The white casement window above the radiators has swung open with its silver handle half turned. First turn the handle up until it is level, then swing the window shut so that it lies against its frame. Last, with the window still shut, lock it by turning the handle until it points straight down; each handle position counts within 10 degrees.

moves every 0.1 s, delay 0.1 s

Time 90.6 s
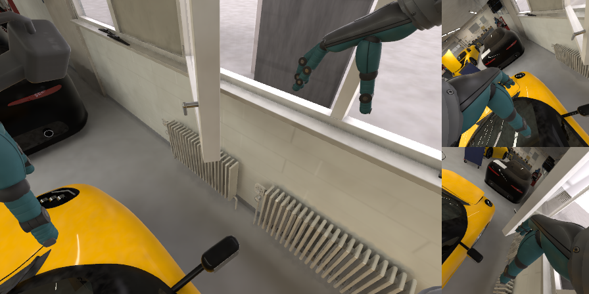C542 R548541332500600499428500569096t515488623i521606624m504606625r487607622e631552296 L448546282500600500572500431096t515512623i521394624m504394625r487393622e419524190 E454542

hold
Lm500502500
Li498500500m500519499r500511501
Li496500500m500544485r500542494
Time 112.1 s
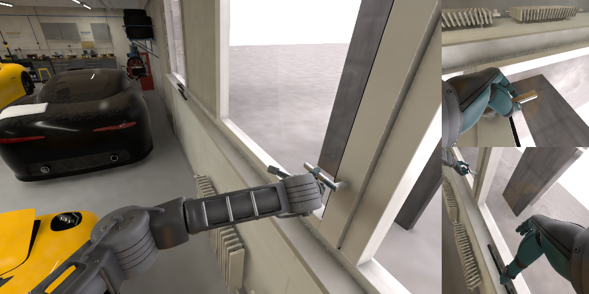C529 R610550202499600500555500584096t515488623i521606624m504606625r487607622e590561114 L569596380562486577492401488003t515465623i516438625m507455563r490457556e454587316 E534529

L502508501491500495500
L502511501486500494500
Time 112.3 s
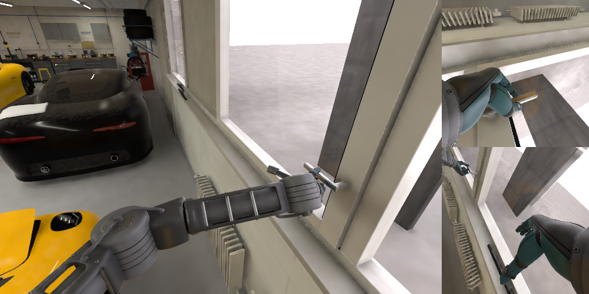C529 R610550202499600500555500584096t515488623i521606624m504606625r487607622e590561114 L569596380562487578490401492004t515465623i516439625m507455563r490457556e454588316 E534529

L502514500484500494500
L502514499482501494500
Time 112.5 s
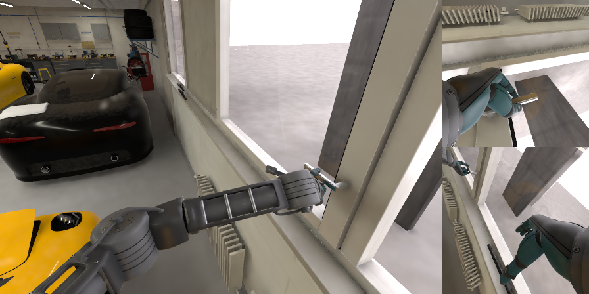C529 R610550202499600500555500584096t515488623i521606624m504606625r487607622e590561114 L569597380561491578486401499004t515467623i516441625m507455563r490457556e454588316 E534529

L503514498481501493500t507459478i509541475
L503513497481500493500
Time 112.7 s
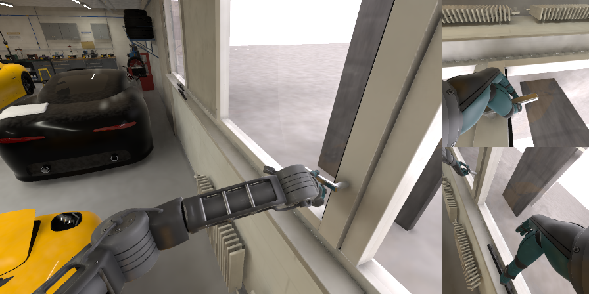C529 R610550202499600500555500584096t515488623i521606624m504606625r487607622e590561114 L569599379562497579482402511004t515467623i516441625m507455563r490457556e454589316 E534529

L503513496482500494500
L504513495482501494500
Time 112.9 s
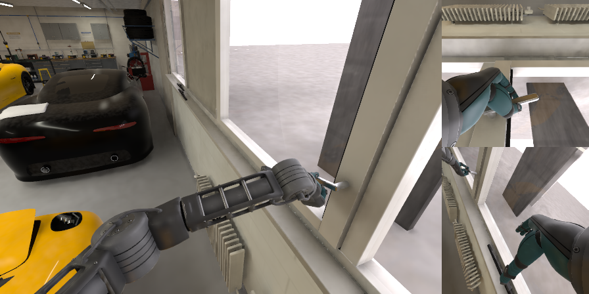C529 R610550202499600500555500584096t515488623i521606624m504606625r487607622e590561114 L569601379562504579477406523004t514467623i516441625m507455563r490457556e454590316 E534529

L504513495481501493500
L505512494481500493500
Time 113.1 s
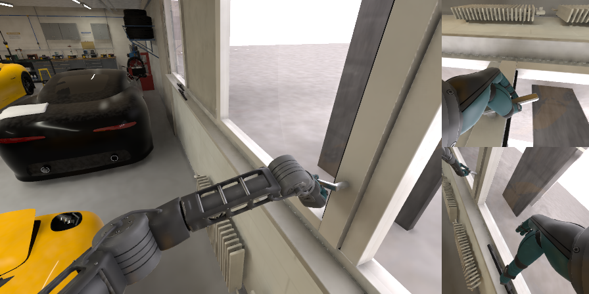C529 R610550202499600500555500584096t515488623i521606624m504606625r487607622e590561114 L569604378562513577472412537004t514467623i516441625m507455563r490457556e455592315 E534529

L505512493481500494500
L505511492481501494500
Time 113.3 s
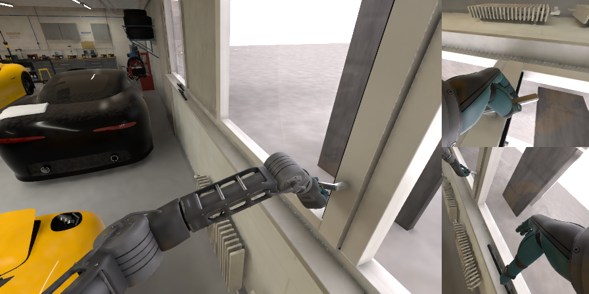C529 R610550202499600500555500584096t515488623i521606624m504606625r487607622e590561114 L570606377563519575467419548004t514467623i516441625m507455563r490457556e456593315 E534529

L506510491481501493500
L506510491481501493500
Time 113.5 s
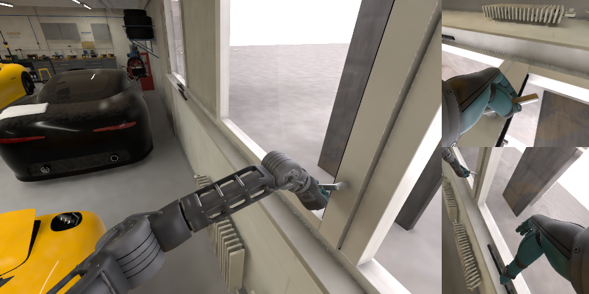C529 R610550202499600500555500584096t515488623i521606624m504606625r487607622e590561114 L570607376564524573465425556004t514467623i516441625m507455563r490457556e456593315 E534529

L506509490481501493500
L506508490482501493500
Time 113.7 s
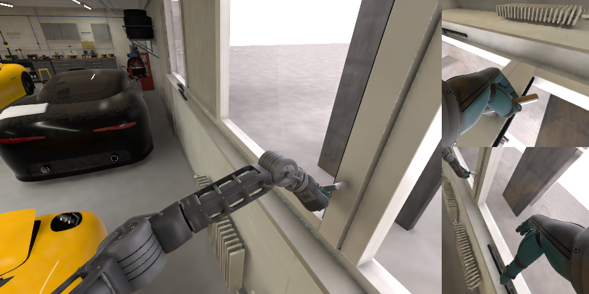C529 R610550202499600500555500584096t515488623i521606624m504606625r487607622e590561114 L571609375565530569461435565004t514467623i516441625m507455563r490457556e457594314 E534529

L507507489482501493500
L507506488481501494500
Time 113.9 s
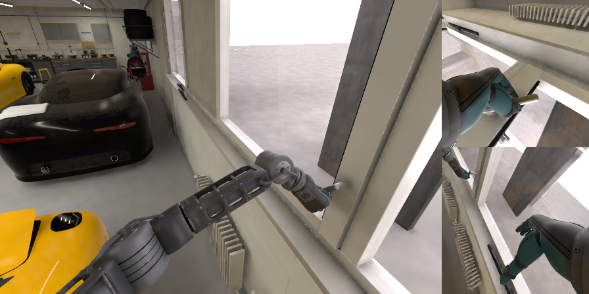C529 R610550202499600500555500584096t515488623i521606624m504606625r487607622e590561114 L571610373567535565458445573004t514467623i516441625m507455563r490457556e457596314 E534529

L507505488481501494500
L507504488481501493500t509458477
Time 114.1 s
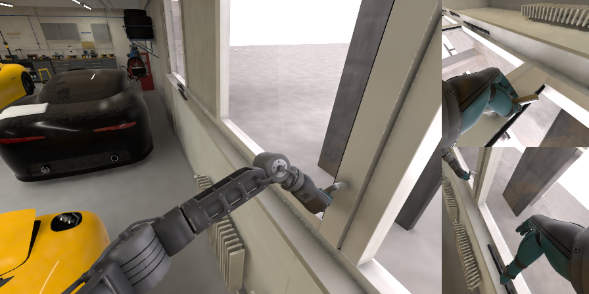C529 R610550202499600500555500584096t515488623i521606624m504606625r487607622e590561114 L572611371569540560456457579004t514467623i516441625m507455563r490457556e459597313 E534529

L507503487481501493500
L507502487481501493500
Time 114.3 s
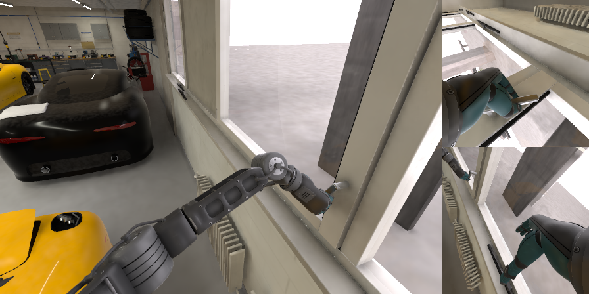C529 R610550202499600500555500584096t515488623i521606624m504606625r487607622e590561114 L573612369571544555454470583004t514467623i516441625m507455563r490457556e460598312 E534529

L507501488482501493500
L507500489483501493500
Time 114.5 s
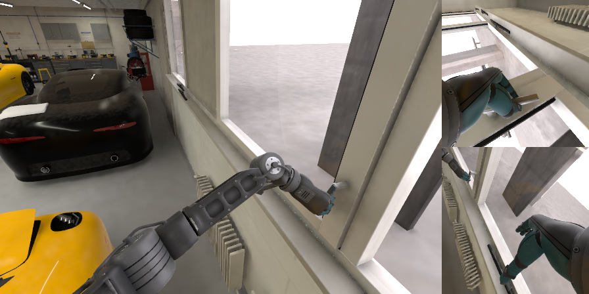C529 R610550202499600500555500584096t515488623i521606624m504606625r487607622e590561114 L573612367573548549453483587004t514467623i516441625m507455563r490457556e461599312 E534529

L507499489485501494500
L506499491488501495500
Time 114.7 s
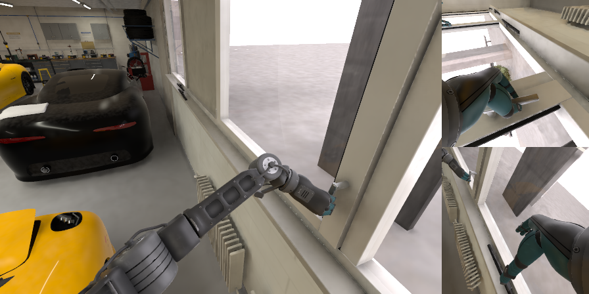C529 R610550202499600500555500584096t515488623i521606624m504606625r487607622e590561114 L574613366575550543453495588004t514467623i516441625m507455563r490457556e462600311 E534529

L506498492491501496500
hold
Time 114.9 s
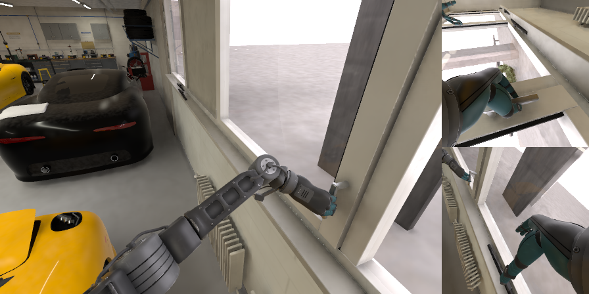C529 R610550202499600500555500584096t515488623i521606624m504606625r487607622e590561114 L575613364577551539453504588004t514467623i516441625m507455563r490457556e463601310 E534529

hold
Lt509459479i508538478
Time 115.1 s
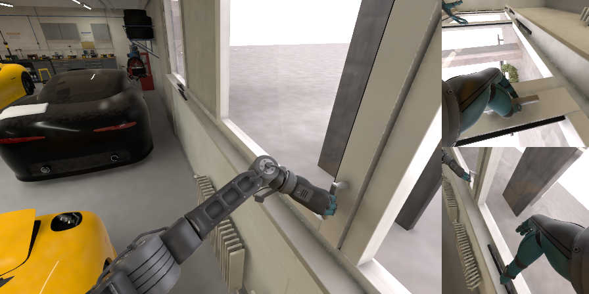C529 R610550202499600500555500584096t515488623i521606624m504606625r487607622e590561114 L575613364578551537453508588004t514467623i516441625m507455563r490457556e463601310 E534529

L505500496502501500500t504479493i503520492
L504501498506501502500t500500499i500499500
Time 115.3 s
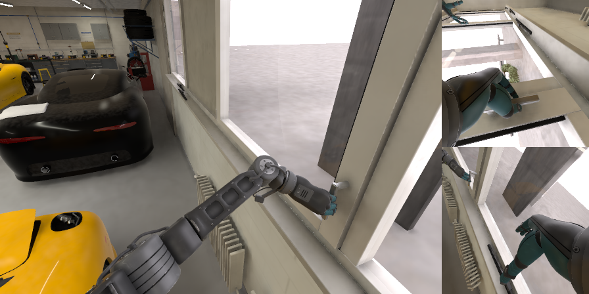C529 R610550202499600500555500584096t515488623i521606624m504606625r487607622e590561114 L575613364578551537453508588005t514468624i516442625m507455563r490457556e463601310 E534529

L503501501508500503500t500501500i500497500
L502500502508500503500t500503499i500495500
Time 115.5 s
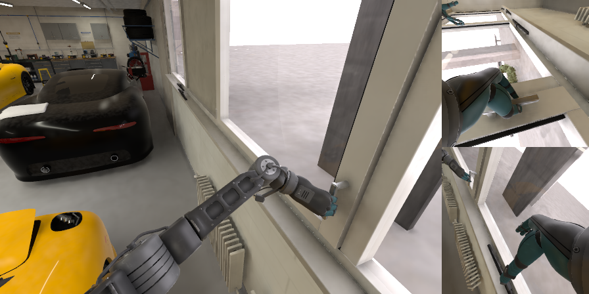C529 R610550202499600500555500584096t515488623i521606624m504606625r487607622e590561114 L575613364577550539453503588007t514470624i516441625m507455563r490457556e463601310 E534529

L499500502505500502500t500510500i500487500m500501503r500501503
L497500500t501523500i500474500m500502504r500502506
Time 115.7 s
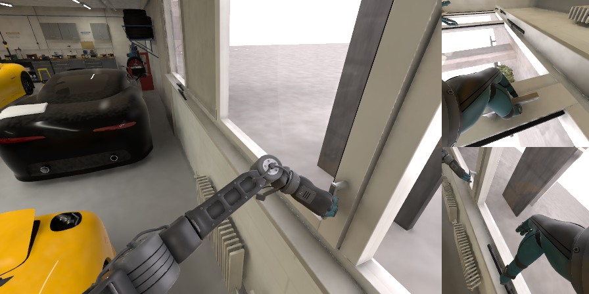C529 R610550202499600500555500584096t515488623i521606624m504606625r487607622e590561114 L575613365576549542453497588013t514474623i516435625m507455564r490457557e462600311 E534529

L495500498t501518500i499480500m500501507r500503507
L492499496t501510500m500501507r500501505
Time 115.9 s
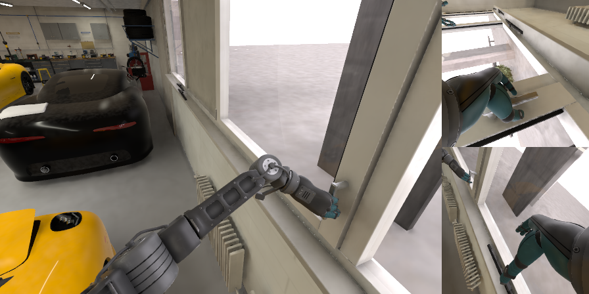C529 R610550202499600500555500584096t515488623i521606624m504606625r487607622e590561114 L575613364576550542453496588032t514486624i516421625m507457566r490459560e462600311 E534529

L484496493m500500506r500500504
L476493489
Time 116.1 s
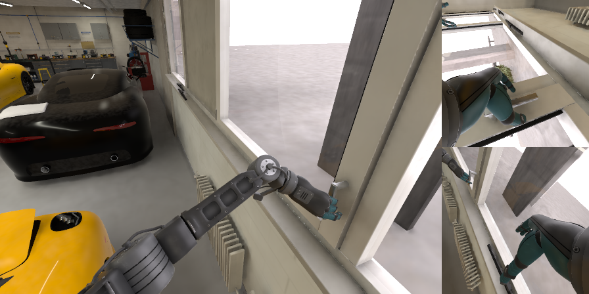C529 R610550202499600500555500584096t515488623i521606624m504606625r487607622e590561114 L573612363576550543453496588040t515491624i515416625m507457571r490460564e460601311 E534529

L468492486m500499502r500500502
L464490483
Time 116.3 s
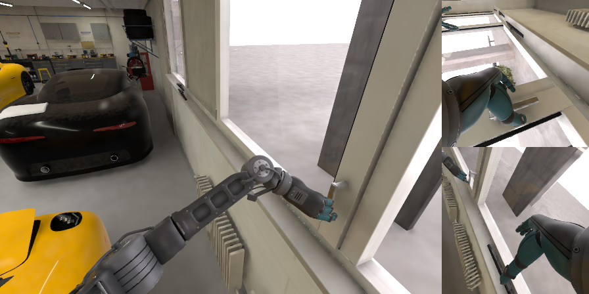C529 R610550202499600500555500584096t515488623i521606624m504606625r487607622e590561114 L567610361576550543453496588040t515491624i515415625m507457573r490459565e453604313 E534529

L463490482500501500500
L465490484
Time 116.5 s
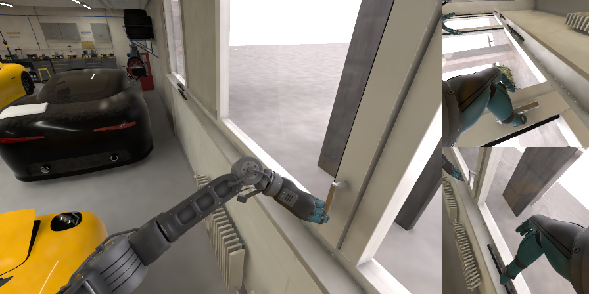C529 R610550202499600500555500584096t515488623i521606624m504606625r487607622e590561114 L559608357576549543453496588040t515491624i515415625m507456574r490459566e444607314 E534529

L472492487
L479494491
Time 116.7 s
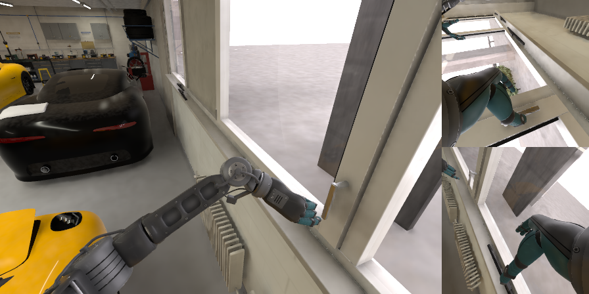C529 R610550202499600500555500584096t515488623i521606624m504606625r487607622e590561114 L552606354576549543453496588040t515491624i515415625m507456574r490459566e436609315 E534529

L489497495
hold
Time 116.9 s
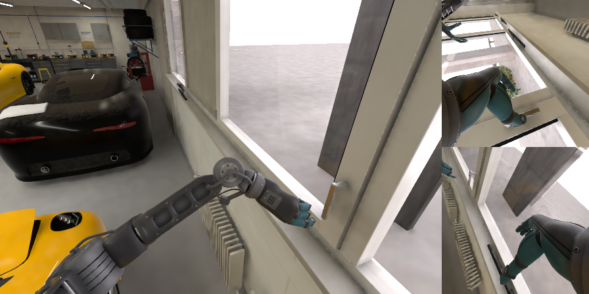C529 R610550202499600500555500584096t515488623i521606624m504606625r487607622e590561114 L549605352576549543453496588040t515491624i515415625m507456574r490459566e431609315 E534529

hold
hold
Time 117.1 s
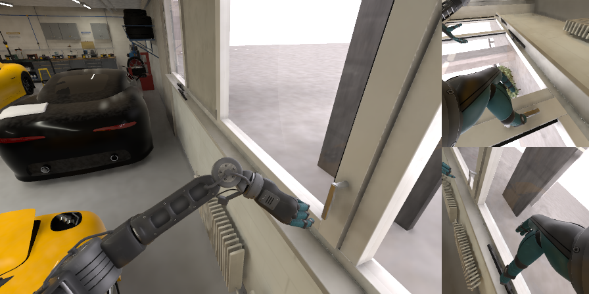C529 R610550202499600500555500584096t515488623i521606624m504606625r487607622e590561114 L549605352576549542453496588040t515491624i515415625m507456574r490459566e430609314 E534529

hold
hold
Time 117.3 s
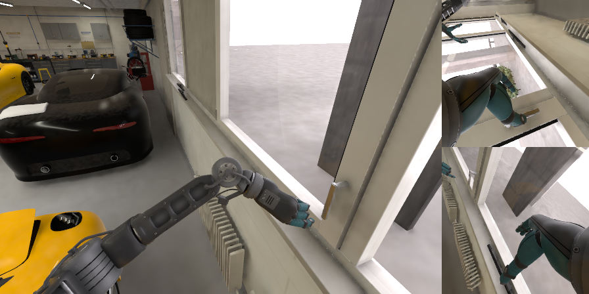C529 R610550202499600500555500584096t515488623i521606624m504606625r487607622e590561114 L548605352576549542453496588040t515491624i515415625m507456574r490459566e430609314 E534529

hold
hold
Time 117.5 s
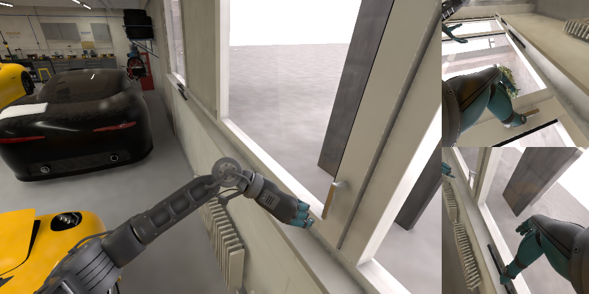C529 R610550202499600500555500584096t515488623i521606624m504606625r487607622e590561114 L549605352576549542453496588040t515491624i515415625m507456574r490459566e430609314 E534529

hold
hold
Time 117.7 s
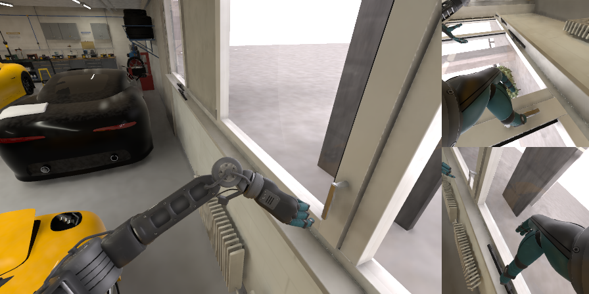C529 R610550202499600500555500584096t515488623i521606624m504606625r487607622e590561114 L549605352576549542453496588040t515491624i515415625m507456574r490459566e430609314 E534529

done
